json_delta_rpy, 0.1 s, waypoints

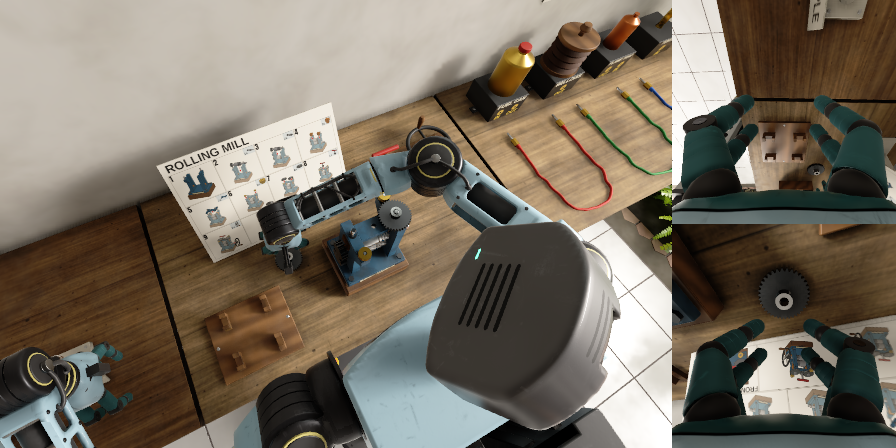R 432 136 84, 20 -4 -98, 21 98 0, 40, tips 19 -28 131, 19 28 131, -19 28 131, -19 -28 131. L 268 534 201, 0 0 -100, 100 1 0, 61, tips 19 39 131, 19 -39 131, -19 -39 131, -19 39 131. Base. Camera 104 183 915, 35 -21 -91, -44 -90 4

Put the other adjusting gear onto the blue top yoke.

{"right": {"position": {"x": -1.2, "y": 0.0, "z": -38.3}, "thumb": {"thumb_x": 0.3, "thumb_y": 0.1, "thumb_z": -0.2}, "index": {"index_x": 0.0, "index_y": -0.6, "index_z": 0.5}, "middle": {"middle_x": 0.0, "middle_y": 0.5, "middle_z": 0.2}, "ring": {"ring_x": 0.0, "ring_y": 0.5, "ring_z": 0.2}}, "left": {"position": {"x": 0.0, "y": -0.3, "z": 0.1}, "rotation": {"roll": 0.0, "pitch": 0.0, "yaw": -0.2}, "thumb": {"thumb_x": 0.0, "thumb_y": 0.1, "thumb_z": 0.4}, "index": {"index_x": 0.0, "index_y": 0.2, "index_z": -0.2}, "middle": {"middle_x": 0.0, "middle_y": 0.5, "middle_z": -0.6}, "ring": {"ring_x": 0.0, "ring_y": 0.3, "ring_z": 0.0}}, "base": {"forward": 0.0, "left": -0.2, "turn_left": -0.1}}
